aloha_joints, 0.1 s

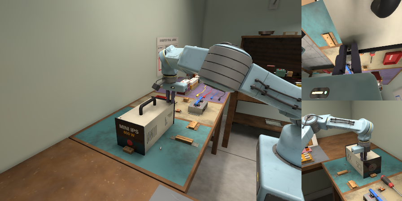R joints -49 66 -89 99 33 104 9, 570 36 931, -1 0 -100, 100 0 -1, 12. Torso joints 456. Camera 277 684 1209, 48 -79 -37, -86 -52 -1
[-0.861, 1.149, -1.557, 1.727, 0.583, 1.811, 0.158, 0.17, 0.456]

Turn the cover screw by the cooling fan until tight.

[-0.869, 1.141, -1.562, 1.757, 0.587, 1.796, 0.144, 0.16, 0.456]
